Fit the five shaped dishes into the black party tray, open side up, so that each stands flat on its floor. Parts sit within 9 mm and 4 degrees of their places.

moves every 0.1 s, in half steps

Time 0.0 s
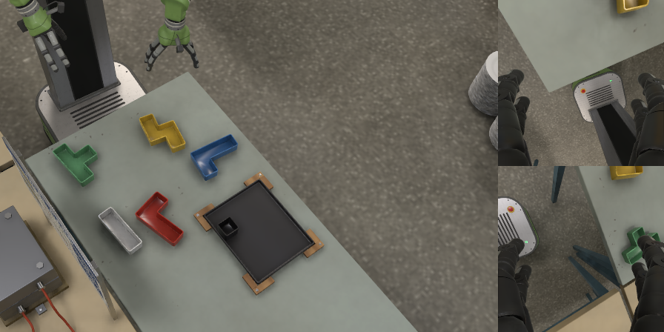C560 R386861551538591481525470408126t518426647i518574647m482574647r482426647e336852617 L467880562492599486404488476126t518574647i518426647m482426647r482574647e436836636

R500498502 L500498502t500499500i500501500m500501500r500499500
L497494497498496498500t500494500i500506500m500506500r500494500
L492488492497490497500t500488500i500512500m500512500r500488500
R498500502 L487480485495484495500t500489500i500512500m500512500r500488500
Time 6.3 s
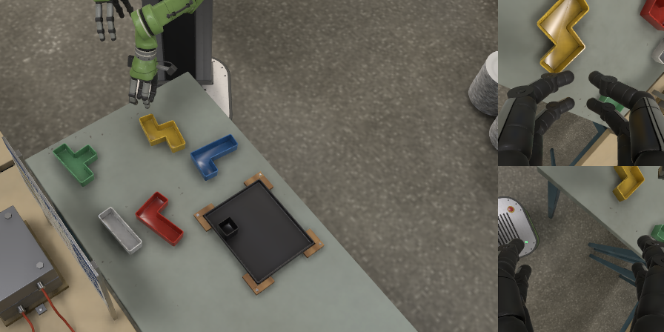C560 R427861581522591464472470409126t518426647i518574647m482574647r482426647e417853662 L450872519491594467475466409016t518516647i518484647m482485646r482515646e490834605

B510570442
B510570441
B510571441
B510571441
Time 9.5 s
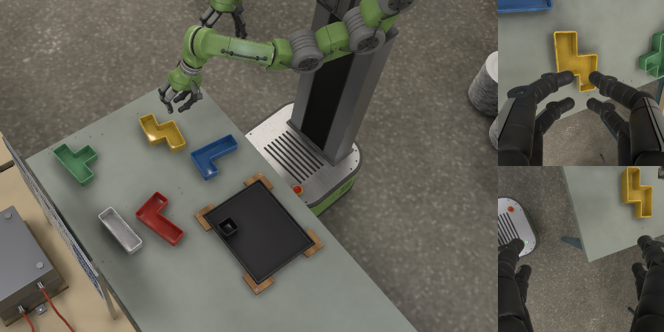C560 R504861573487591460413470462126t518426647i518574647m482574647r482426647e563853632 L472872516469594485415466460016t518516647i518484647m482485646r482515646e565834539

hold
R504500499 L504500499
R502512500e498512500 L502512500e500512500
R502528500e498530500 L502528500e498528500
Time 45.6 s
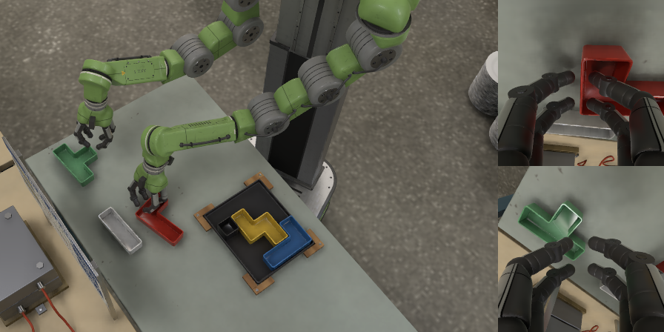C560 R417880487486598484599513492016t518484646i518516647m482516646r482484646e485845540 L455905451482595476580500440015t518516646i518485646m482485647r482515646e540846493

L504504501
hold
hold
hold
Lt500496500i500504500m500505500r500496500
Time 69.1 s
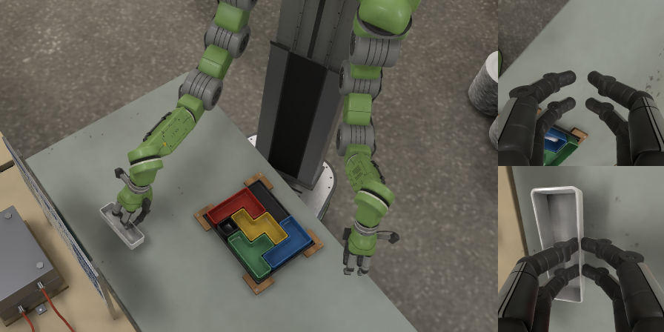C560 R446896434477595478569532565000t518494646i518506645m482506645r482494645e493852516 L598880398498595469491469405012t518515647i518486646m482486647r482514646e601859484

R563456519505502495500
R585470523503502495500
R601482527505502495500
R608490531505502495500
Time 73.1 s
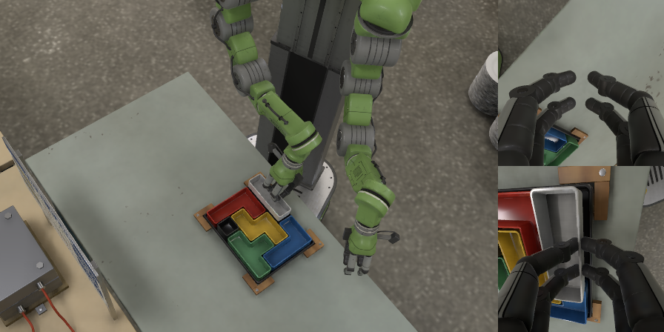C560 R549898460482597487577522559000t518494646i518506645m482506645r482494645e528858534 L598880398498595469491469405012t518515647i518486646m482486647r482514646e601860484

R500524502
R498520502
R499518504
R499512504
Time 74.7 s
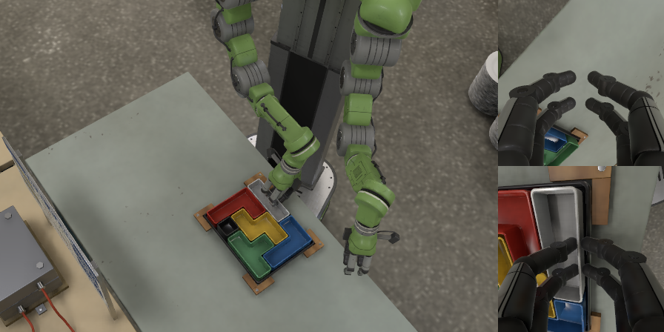C560 R549904459482597487577522559002t518490646i518508646m482508645r482490646e527861535 L598880398498595469491469405012t518515647i518486646m482486647r482514646e601860484

Rt500495500i500507501m500507501r500495500
Rt500497500i500508501m500508501r500495500
Ri500508502m500508502r500497501
R499500504i500508501m500508502
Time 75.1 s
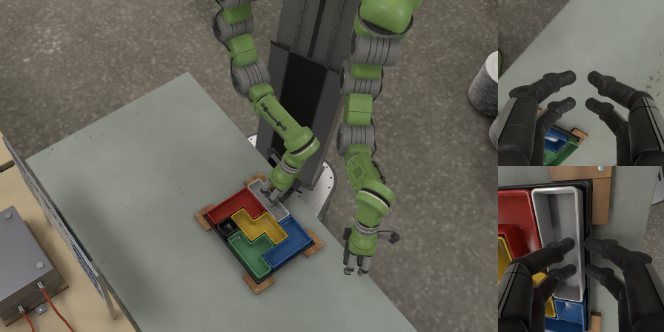C560 R549904459482597487577522559011t518486646i518513645m482513645r482486646e527861535 L598880398498595469491469405012t518515647i518486646m482486647r482514646e601860484

R499494504i500507502
R500482502i500503501m500504502
R500462500i500498500m500498500
R500450502m500496500
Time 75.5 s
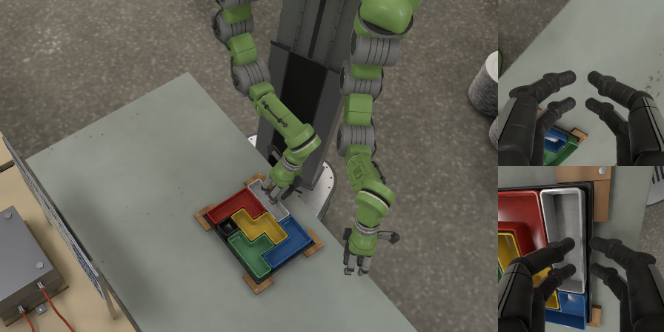C560 R549899460482597487577522559015t518486646i518517647m482518647r482485647e528860534 L598880398498595469491469405012t518515647i518486646m482486647r482514646e601860484

R500446502i500497500
R499452504i500498500
R500470502
hold
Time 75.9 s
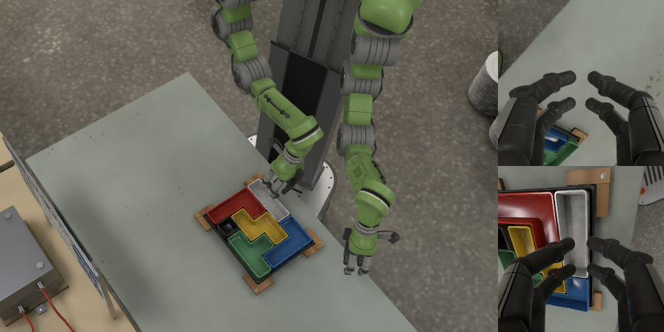C560 R549890460482597487577522559013t518486646i518515647m482515647r482485647e528855533 L598880398498595469491469405012t518515647i518486646m482486647r482514646e601860484

R500498502
hold
R495496503498502498500t500497500i500503500m500503500r500497500 Lt500502500i500497501m500497500r500503501
R481486502495504493500t500491500i500508500m500508500r500492500 Lt500508500i500491501m500491500r500509501
R461474499492508488500t500486500i500514500m500514500r500486500 Lt500513500i500486500m500486500r500514500
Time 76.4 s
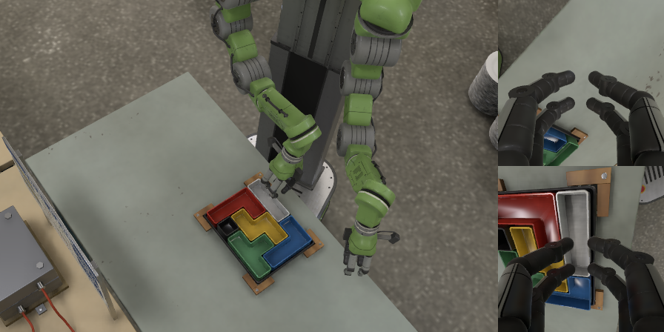C560 R548889459484598486579521558018t518483646i518517647m482517647r482483647e527855534 L598880398498595469491469405017t518517647i518484647m482484647r482516647e601860484

R439468498487512483500t500483500i500517500m500517500r500483500 Lt500517500i500483500m500483500r500517500
R423464497484516478500t500484500i500517500m500517500r500483500 Lt500516500i500483500m500483500r500517500
R409474496484520478500
R399486493486524480500
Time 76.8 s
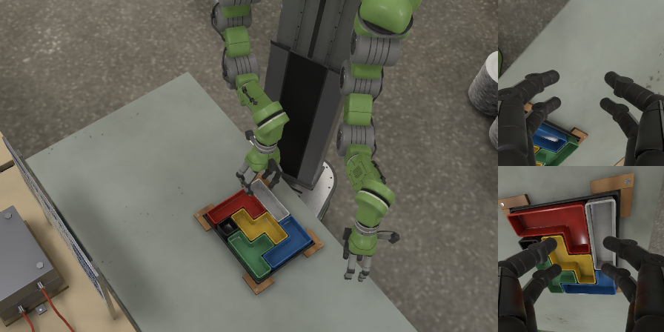C560 R532883458497597476588514546055t518464646i518535647m482535647r482465647e519859539 L598880398498595469491469405055t518536647i518465647m482465647r482535647e601860484

R397494493489526487500
R397496493494526492500
R399496493497526497500
R399496492498528502500
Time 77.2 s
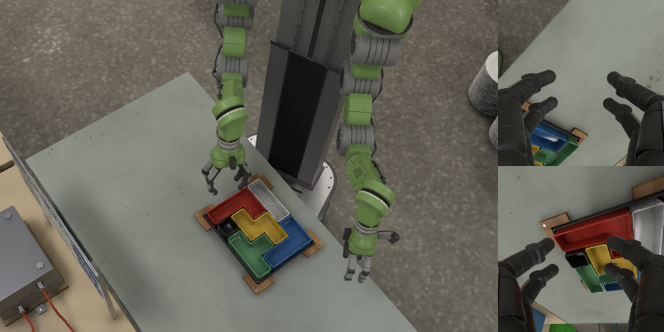C560 R512882456500596471595509530059t518462646i518537647m482537647r482463647e513861541 L598880398498595469491469405059t518537647i518463647m482463647r482537647e601860484

R399494492501528504500
R399492492501528504500
R399492493499528504500
R401492494499526504500
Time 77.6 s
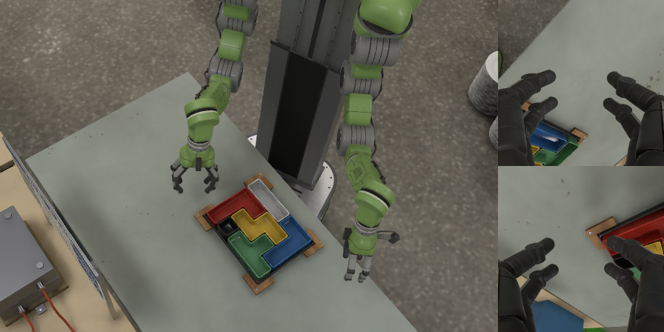C560 R487880454492596472599511507059t518462646i518538647m482538647r482462647e508860536 L598880398498595469491469405059t518537647i518463647m482463647r482537647e601860484

R413494495498522502500
R428494494496518499500
R448494496496514499500
R465498500496510499500
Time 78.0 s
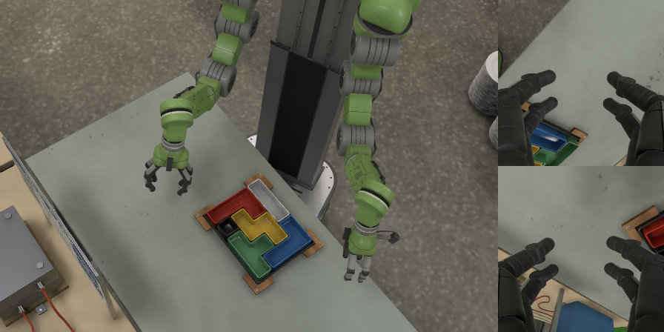C560 R471879453489595472599510493059t518462646i518538647m482538647r482462647e503859532 L598880398498595469491469405059t518537647i518463647m482463647r482537647e601860484

R483498502
hold
hold
hold
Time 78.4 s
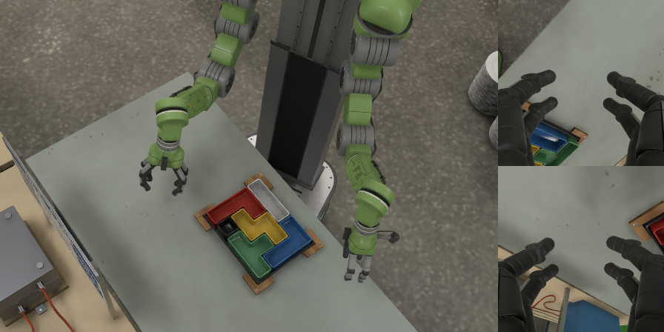C560 R468879453488595471599510491059t518462646i518538647m482538647r482462647e502859532 L598880398498595469491469405059t518537647i518463647m482463647r482537647e601860484

hold
hold
hold
hold
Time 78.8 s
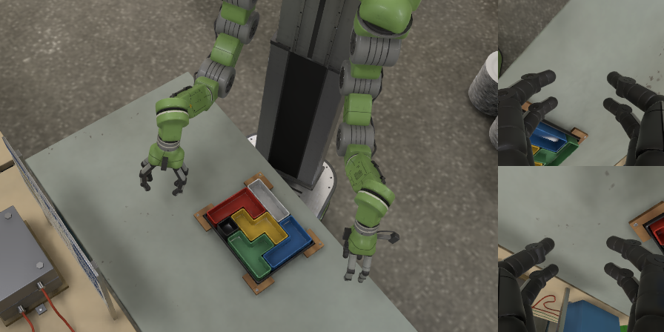C560 R468879453488595471599510491059t518462646i518538647m482538647r482462647e502859532 L598880398498595469491469405059t518537647i518463647m482463647r482537647e601860484

hold
hold
hold
hold
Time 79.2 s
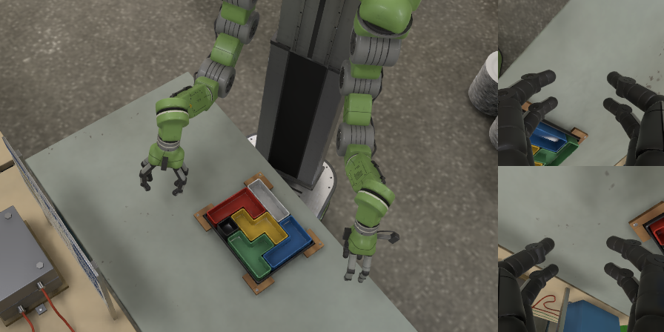C560 R468879453488595471599510491059t518462646i518538647m482538647r482462647e502859532 L598880398498595469491469405059t518537647i518463647m482463647r482537647e601860484

done
